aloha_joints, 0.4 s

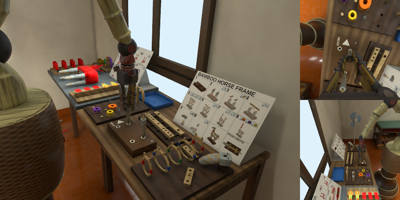R joints -3 16 38 101 1 25 75, 513 31 857, -1 1 -100, 96 30 0, 23. Torso joints 251. Base. Camera 109 -818 1320, 48 77 -42, 86 -52 2
[-0.057, 0.284, 0.662, 1.760, 0.022, 0.437, 1.308, 0.17, 0.251, 0.000, 0.000, 0.000]

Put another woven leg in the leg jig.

[-0.059, 0.300, 0.670, 1.752, 0.023, 0.421, 1.308, 0.15, 0.251, 0.000, 0.000, 0.000]
